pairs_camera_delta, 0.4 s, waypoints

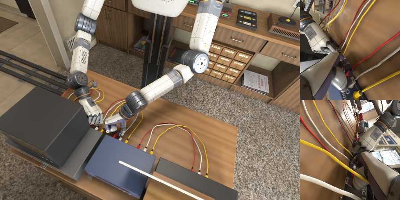R -278 122 817, -24 91 33, 89 34 -30, 2, tips 18 34 107, 19 56 108, 6 45 62, -10 43 56, -22 42 51. L -164 168 795, -10 95 31, 92 20 -34, 1, tips 18 -34 107, 19 -56 108, 7 -45 63, -10 -43 55, -22 -42 51. Camera 1572, 10 -60 -79

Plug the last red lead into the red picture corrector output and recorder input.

R: position x=+0 y=+3 z=-1 rotation rx=+0.1 ry=-0.1 rz=+0.2 grip=-2 thumb thumb_x=+1 thumb_y=+17 thumb_z=-10 index index_x=+3 index_y=-14 index_z=-9 middle middle_x=+0 middle_y=-1 middle_z=+1 ring ring_x=+0 ring_y=+0 ring_z=+0 little little_x=+0 little_y=+0 little_z=+0 | L: position x=-2 y=+2 z=-2 grip=-1 thumb thumb_x=+1 thumb_y=-9 thumb_z=-5 index index_x=+1 index_y=+9 index_z=-6 middle middle_x=+0 middle_y=+1 middle_z=+1 ring ring_x=+0 ring_y=+0 ring_z=+0 little little_x=+1 little_y=+1 little_z=+1
